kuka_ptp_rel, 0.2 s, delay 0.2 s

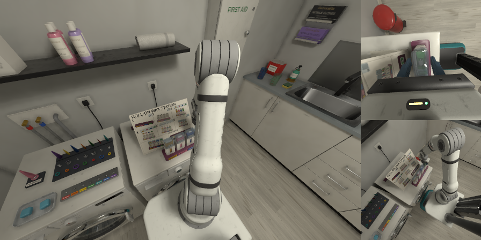R joints 32 24 125 -17 27 72, 419 -255 156, 0 -16 -99, -100 -2 0, 50. Torso joints 603. Base. Camera -4 112 787, 62 -32 -71, -46 -89 0

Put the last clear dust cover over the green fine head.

PTP_REL {A1 0.18, A2 -3.16, A3 -0.36, A4 1.66, A5 3.36, A6 -2.08}
